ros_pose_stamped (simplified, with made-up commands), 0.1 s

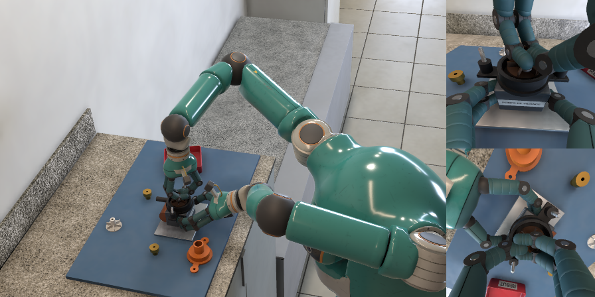R 369 -369 1017, 0 0 -100, 100 -6 0, 0, tips 0 1 127, 12 -1 129, -12 -1 130. L 372 -356 968, 71 -57 -43, -63 -78 -1, 64, tips 0 43 145, 12 -38 147, -12 -38 147. Base. Camera 763 991 2288, -28 -73 -62, -91 40 -6
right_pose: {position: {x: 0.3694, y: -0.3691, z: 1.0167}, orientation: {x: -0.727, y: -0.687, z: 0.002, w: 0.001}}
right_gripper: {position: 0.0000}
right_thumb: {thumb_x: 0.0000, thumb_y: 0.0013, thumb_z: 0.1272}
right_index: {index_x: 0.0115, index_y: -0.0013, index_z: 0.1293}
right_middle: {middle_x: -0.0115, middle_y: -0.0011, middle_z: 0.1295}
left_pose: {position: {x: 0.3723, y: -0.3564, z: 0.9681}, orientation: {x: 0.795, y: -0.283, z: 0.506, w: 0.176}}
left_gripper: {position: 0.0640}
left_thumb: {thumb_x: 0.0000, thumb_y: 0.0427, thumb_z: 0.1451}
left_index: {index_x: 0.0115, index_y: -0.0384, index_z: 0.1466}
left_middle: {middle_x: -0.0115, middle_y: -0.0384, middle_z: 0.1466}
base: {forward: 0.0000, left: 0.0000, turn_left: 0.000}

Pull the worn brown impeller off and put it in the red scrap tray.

right_pose: {position: {x: 0.3706, y: -0.3690, z: 1.0246}, orientation: {x: -0.727, y: -0.687, z: -0.004, w: -0.005}}
right_gripper: {position: 0.0004}
right_thumb: {thumb_x: 0.0000, thumb_y: 0.0154, thumb_z: 0.1138}
right_index: {index_x: 0.0115, index_y: -0.0155, index_z: 0.1194}
right_middle: {middle_x: -0.0115, middle_y: -0.0154, middle_z: 0.1189}
left_pose: {position: {x: 0.3703, y: -0.3553, z: 0.9615}, orientation: {x: 0.798, y: -0.285, z: 0.501, w: 0.175}}
left_gripper: {position: 0.0487}
left_thumb: {thumb_x: 0.0000, thumb_y: 0.0131, thumb_z: 0.1382}
left_index: {index_x: 0.0115, index_y: -0.0159, index_z: 0.1424}
left_middle: {middle_x: -0.0115, middle_y: -0.0158, middle_z: 0.1424}
base: {forward: 0.0002, left: 0.0000, turn_left: 0.000}
